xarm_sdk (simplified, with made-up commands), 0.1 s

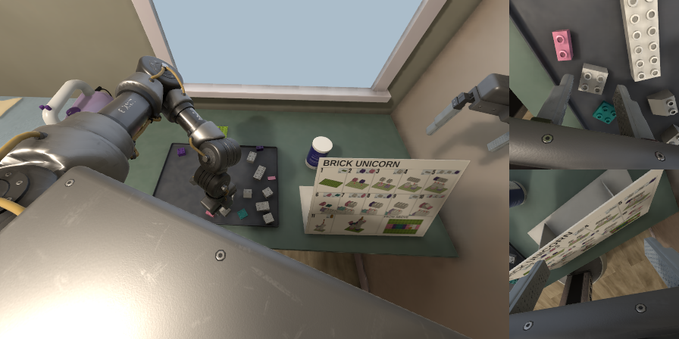R 543 -288 387, 0 0 -100, 0 -100 0, 110. L 288 222 54, 0 1 -100, 95 -30 0, 47. Head 23 58. Camera 113 26 694, 48 20 -85, 39 -92 0
right.set_servo_cartesian([543.2, -287.7, 386.9, -180.0, 0.0, 0.0])
right.set_gripper_position(850)
left.set_servo_cartesian([288.0, 222.1, 54.0, 179.9, -0.4, 72.7])
left.set_gripper_position(366)
head.move(22.9, 58.4)

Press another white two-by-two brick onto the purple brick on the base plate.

right.set_servo_cartesian([543.2, -287.2, 387.0, -180.0, 0.0, 0.0])
left.set_servo_cartesian([287.2, 221.7, 50.9, 179.9, -0.5, 72.7])
